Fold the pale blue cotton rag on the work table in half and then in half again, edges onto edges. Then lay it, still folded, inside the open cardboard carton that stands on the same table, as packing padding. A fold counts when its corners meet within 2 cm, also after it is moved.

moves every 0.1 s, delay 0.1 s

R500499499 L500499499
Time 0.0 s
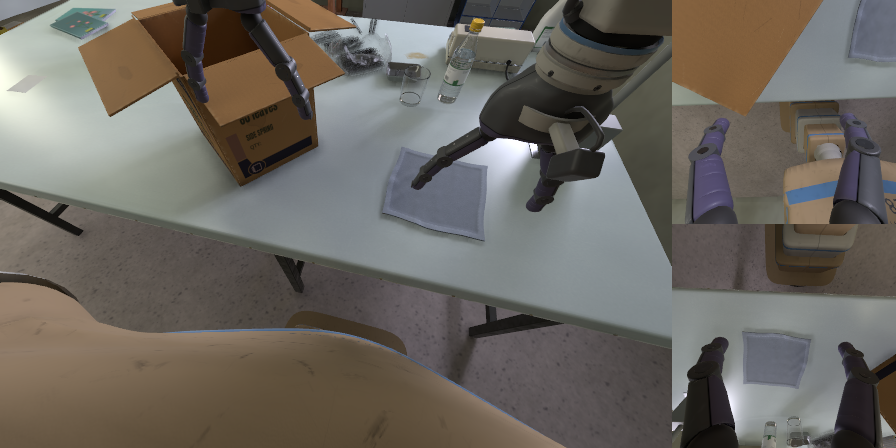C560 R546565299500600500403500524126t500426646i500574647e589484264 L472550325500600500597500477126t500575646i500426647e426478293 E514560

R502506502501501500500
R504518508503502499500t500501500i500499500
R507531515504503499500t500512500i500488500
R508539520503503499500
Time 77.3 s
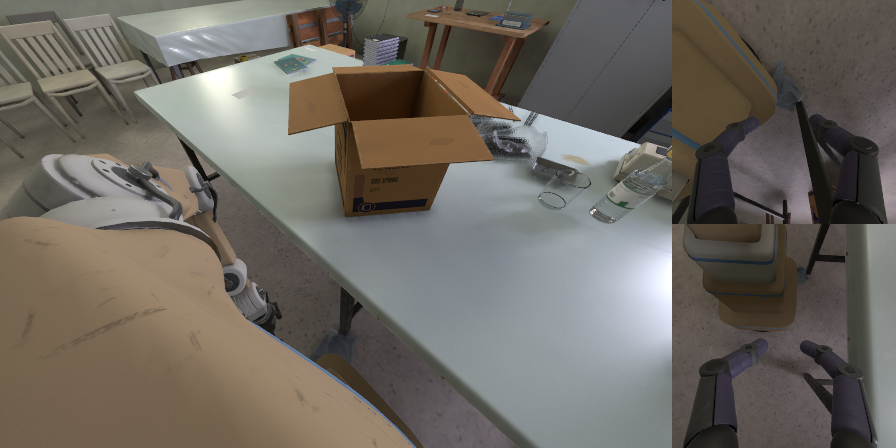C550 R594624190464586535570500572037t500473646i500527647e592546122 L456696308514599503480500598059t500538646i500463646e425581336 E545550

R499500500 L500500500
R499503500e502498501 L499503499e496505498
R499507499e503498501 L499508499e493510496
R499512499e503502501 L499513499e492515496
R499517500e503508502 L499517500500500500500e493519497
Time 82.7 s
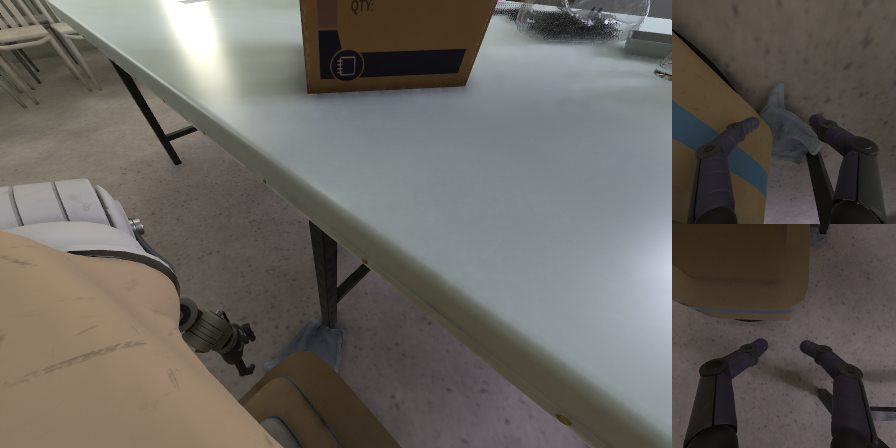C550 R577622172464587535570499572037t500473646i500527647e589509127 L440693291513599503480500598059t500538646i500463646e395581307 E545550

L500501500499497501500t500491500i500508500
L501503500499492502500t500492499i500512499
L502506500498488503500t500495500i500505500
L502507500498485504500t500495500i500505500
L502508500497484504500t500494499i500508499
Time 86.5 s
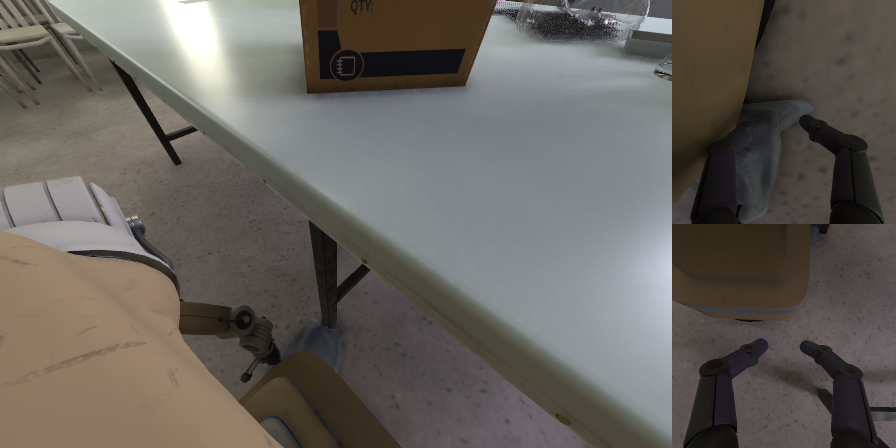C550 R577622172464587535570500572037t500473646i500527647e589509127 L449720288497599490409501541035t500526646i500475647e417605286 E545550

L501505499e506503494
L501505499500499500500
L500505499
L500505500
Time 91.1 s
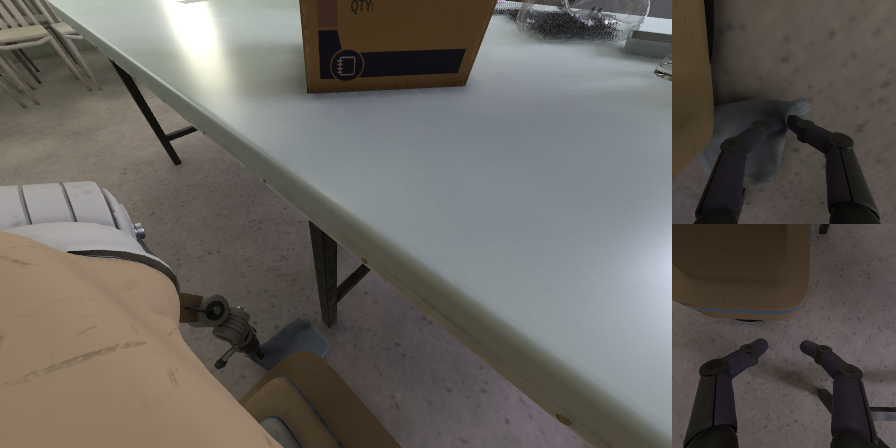C550 R577622172464587535570499572037t500473646i500527647e589509127 L433707296498600498420500560002t500510645i500492645e397590293 E545550

L484458509502517496500t500489495i500515493
L489457507501517495500
L495455505500518494500
L498455504499518494500
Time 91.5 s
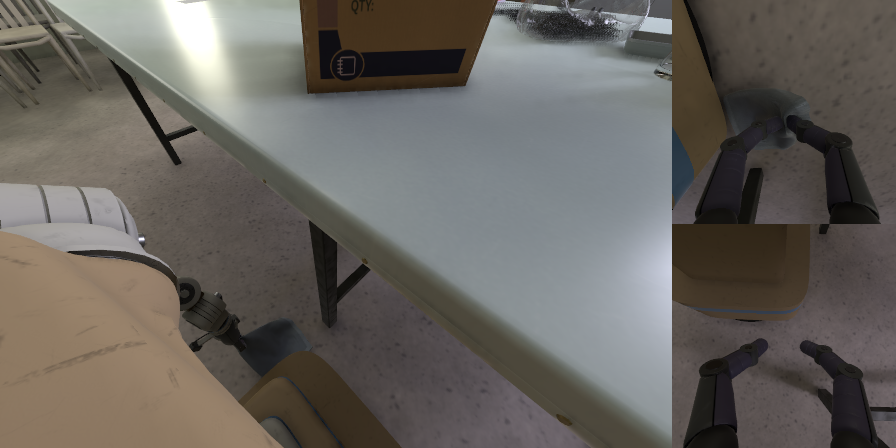C550 R577622172464587535570500572037t500473646i500527647e590509127 L428690300504600499438503578002t500510645i500492645e387573304 E545550

L500455503499517494500
L500454502498517494500
L501453502498517494500
L501454502498517494500
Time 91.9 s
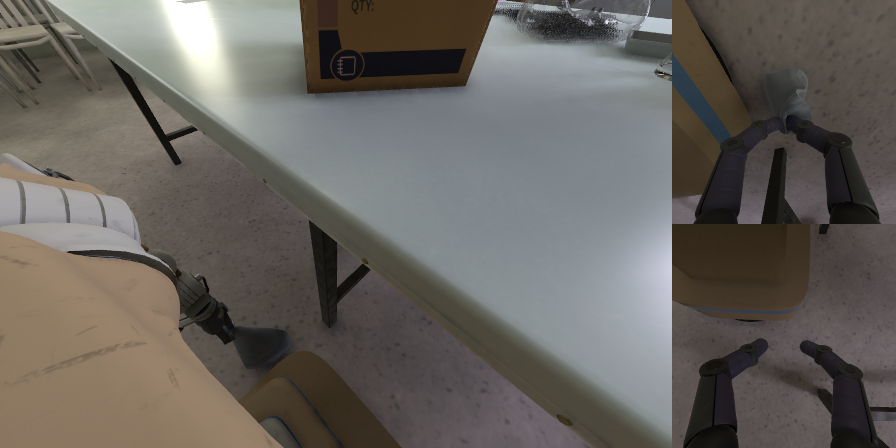C550 R577622172464587535570500572037t500473646i500527647e590509127 L428671301511599495459509591002t500510645i500492645e389552320 E545550

L501460502497515495500
L501466502497512496500
L501478502499507497500
hold
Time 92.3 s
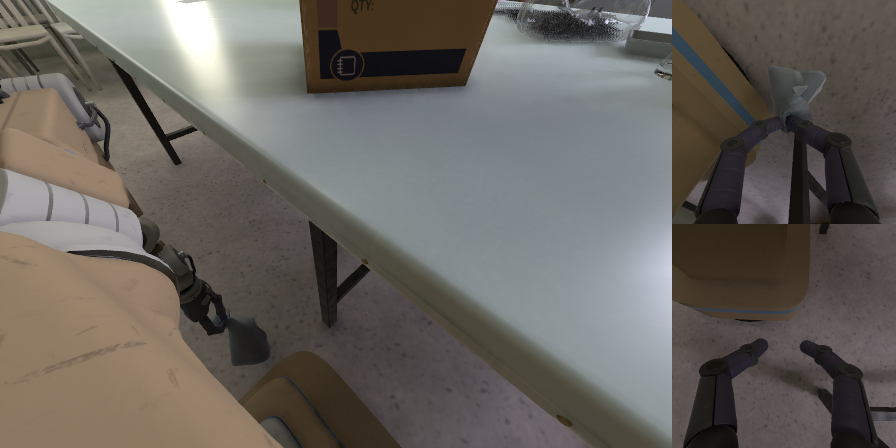C550 R577622172464587535570500572037t500473646i500527647e589509127 L428656301516598489478514597002t500510645i500491645e404538335 E545550

L499498501500501499500
L499500501
hold
hold
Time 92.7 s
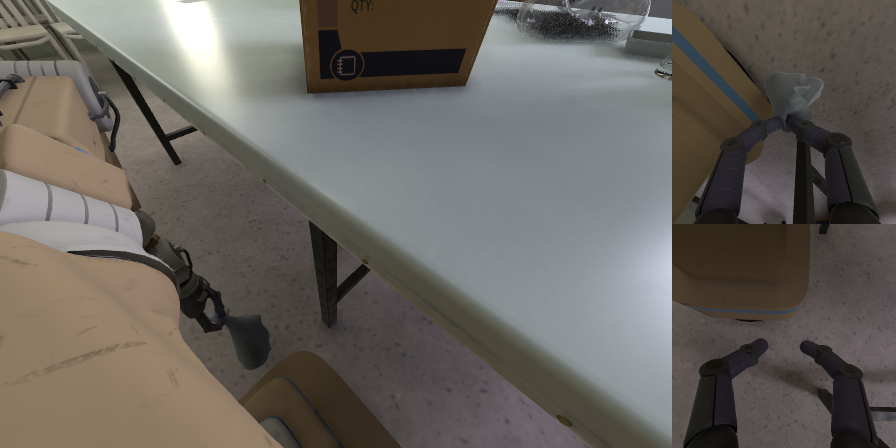C550 R577622172464587535570500572037t500473646i500527647e589509127 L428655301517598489480515597002t500510645i500491645e404538336 E545550

hold
hold
hold
hold
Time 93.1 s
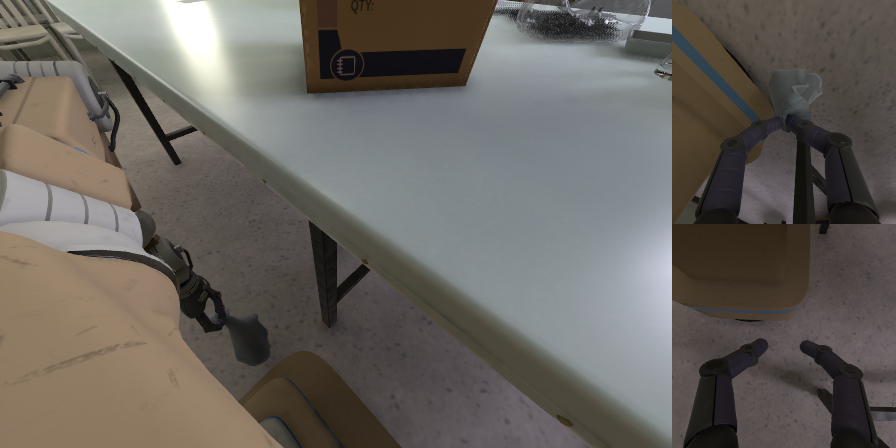C550 R577622172464587535570500572037t500473646i500527647e589509127 L428655301517598489480515597002t500510645i500491645e404538336 E545550

hold
hold
hold
hold
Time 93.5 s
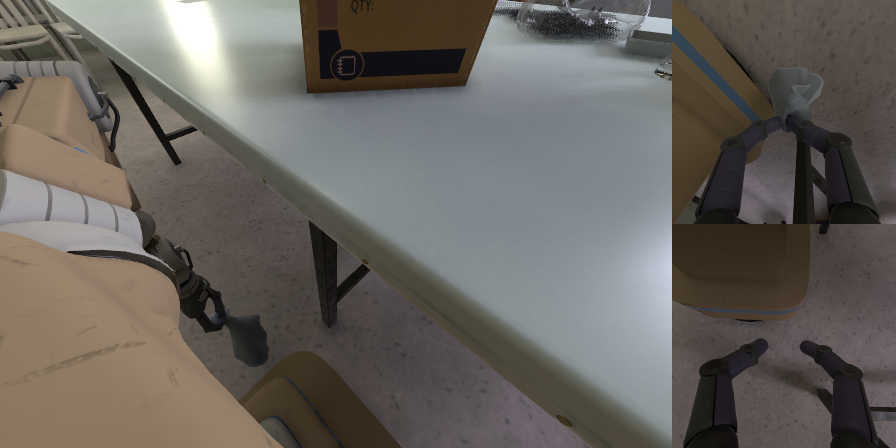C550 R577622172464587535570500572037t500473646i500527647e589509127 L428655301517598489480515597002t500510645i500491645e404538336 E545550

hold
hold
hold
hold
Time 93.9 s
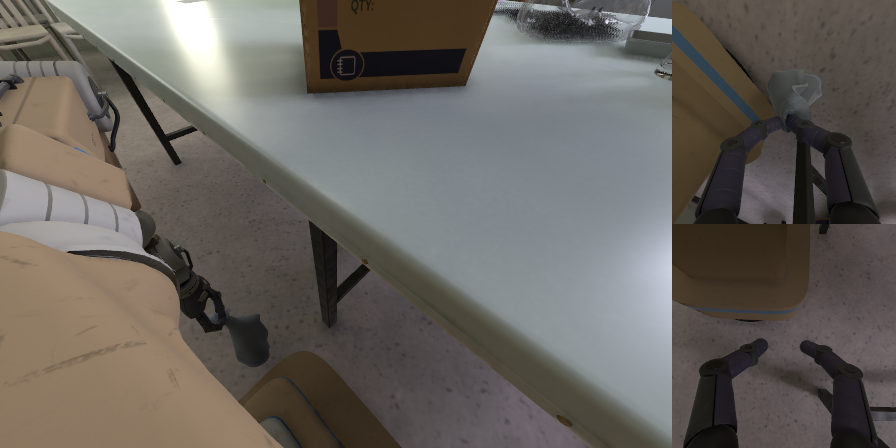C550 R577622172464587535570500572037t500473646i500527647e589509127 L428655301517598489480515597002t500510645i500491645e404538336 E545550

hold
hold
hold
hold
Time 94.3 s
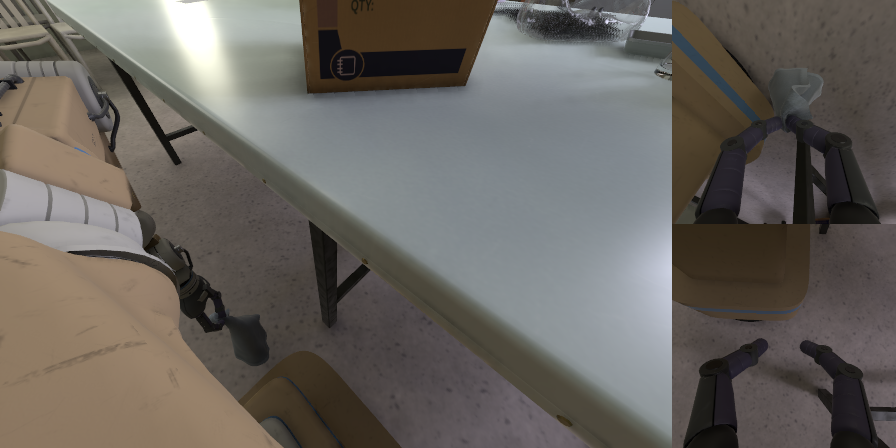C550 R577622172464587535570500572037t500473646i500527647e589509127 L428655301517598489480515597002t500510645i500491645e404538336 E545550

hold
hold
hold
hold
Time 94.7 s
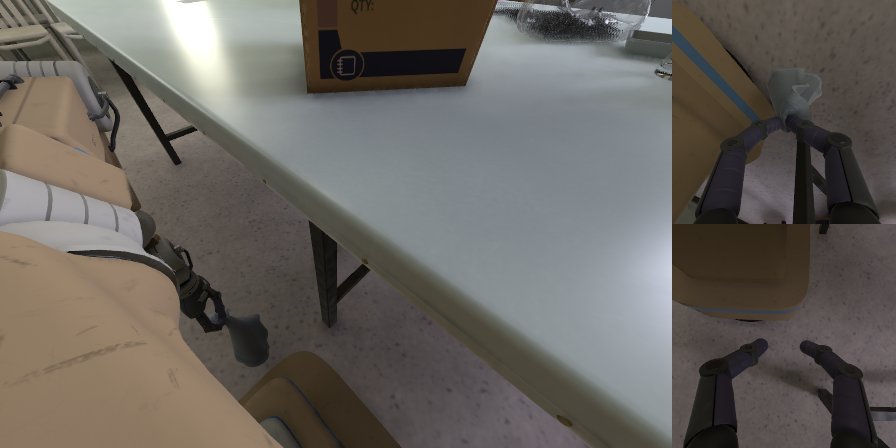C550 R577622172464587535570500572037t500473646i500527647e589509127 L428655301517598489480515597002t500510645i500491645e404538336 E545550

hold
hold
hold
hold
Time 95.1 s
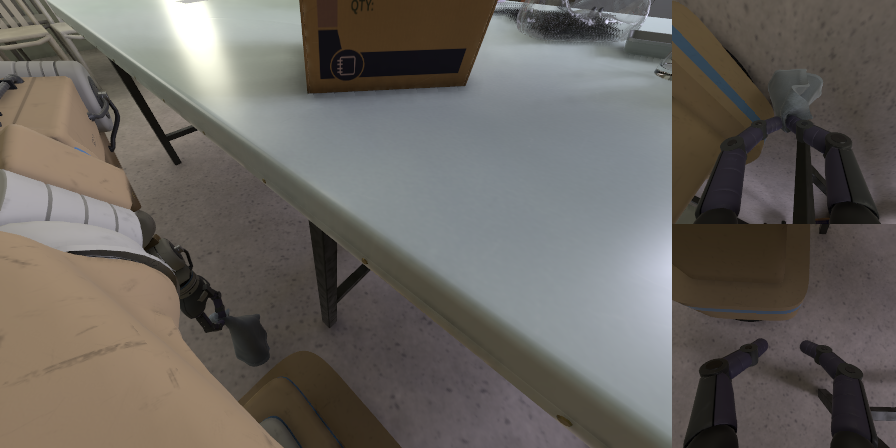C550 R577622172464587535570500572037t500473646i500527647e589509127 L428655301517598489480515597002t500510645i500491645e404538336 E545550

hold
hold
hold
hold
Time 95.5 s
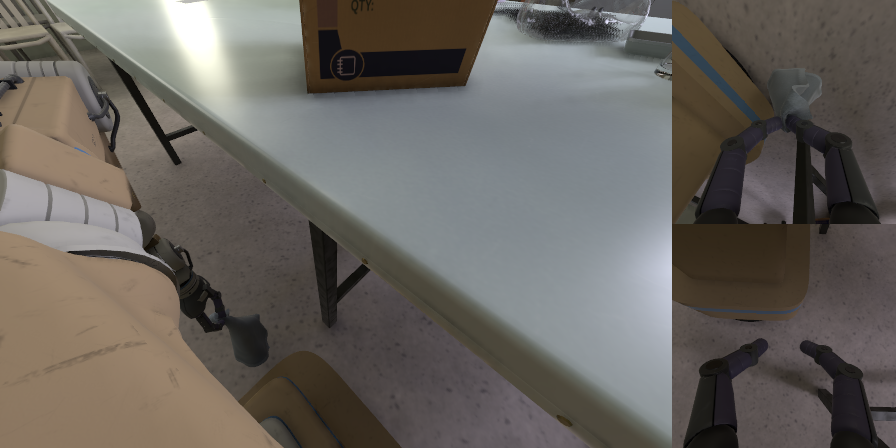C550 R577622172464587535570500572037t500473646i500527647e589509127 L428655301517598489480515597002t500510645i500491645e404538336 E545550

hold
R500497500 L500497500
R500494500e500496500 L500494500e497495498
R500491500e500493499 L500491500e494491495
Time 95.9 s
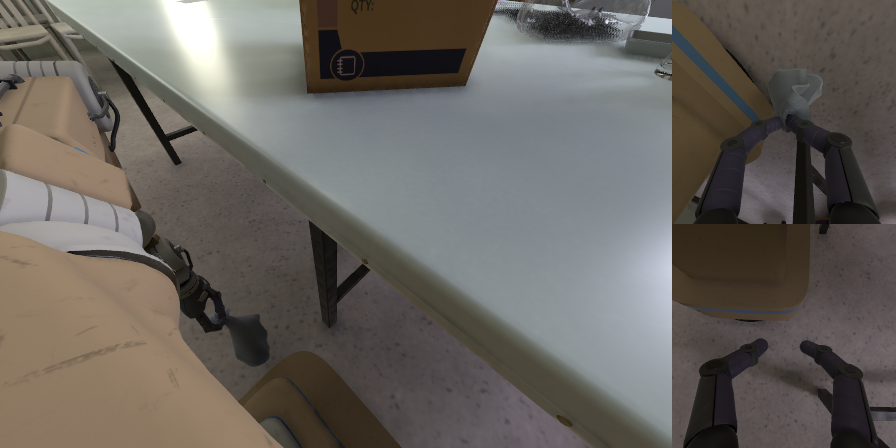C550 R577621172464587535570500572037t500473646i500527647e589508127 L428654301517598489480515597002t500510645i500491645e404537336 E545550

R500488499e500490498 L500487500e492487494
R500484500e500487497 L500484500501500500500e493484494
R500480500e499484496 L500480500e492480494
R499478500e498482495 L499478499e494478495
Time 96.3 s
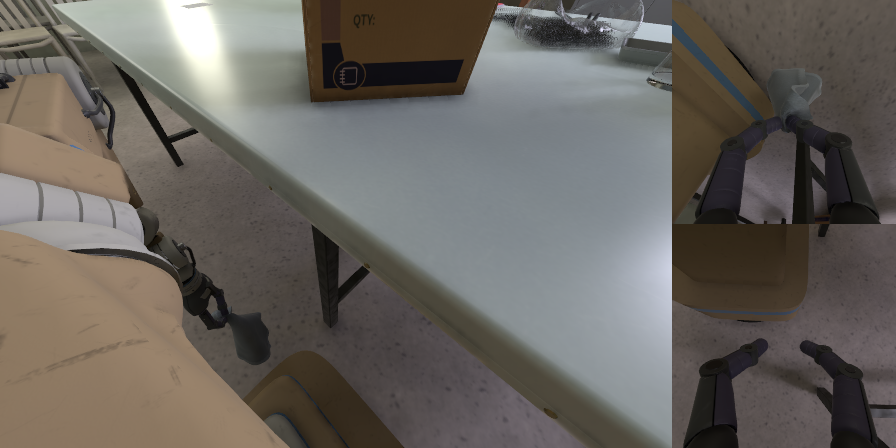C550 R579621174465587535570499572037t500473646i500527647e590508127 L430655303517598490480514597002t500510645i500491645e403536335 E545550

R499475499501500499500e496479496 L500474500e497474496
R500473500e495477496 L499473500e497473497
R500473499500500500500e496478496 L500474500e497474496
R500477499e498482496 L500477499e495478495
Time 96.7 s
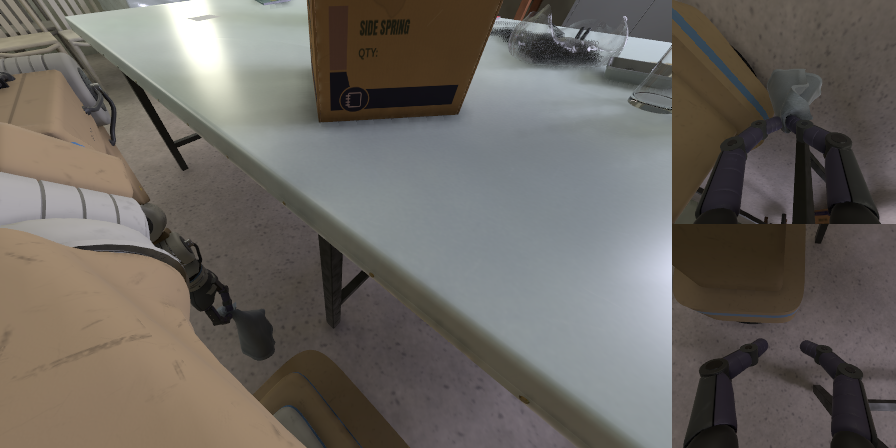C550 R581620177465587536570498572037t500473646i500527647e591508128 L433654306517598490480513597002t500510645i500491645e404535336 E545550

R500479500e499484496 L500478500e494479495
R499479500e499483496 L499478500e495478495
R499479500e499483496 L499479500e494480495
R500478499e498482496 L499478499e495479495
